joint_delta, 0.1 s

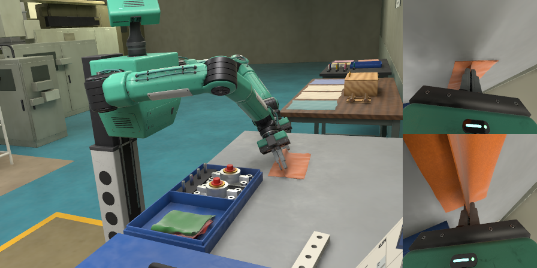R joints 97 -8 -124 84 73 -84 -1, 605 43 33, 46 -43 -78, 89 21 40, 2. L joints 89 66 -116 115 -114 27 -21, 571 265 29, 46 -45 -77, 89 24 39, 2. Torso joints 678. Base. Camera 871 -1184 526, -42 87 -27, 91 41 -7

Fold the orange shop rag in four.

R500500501501501499500514 L502504500503495505500514 B500500500
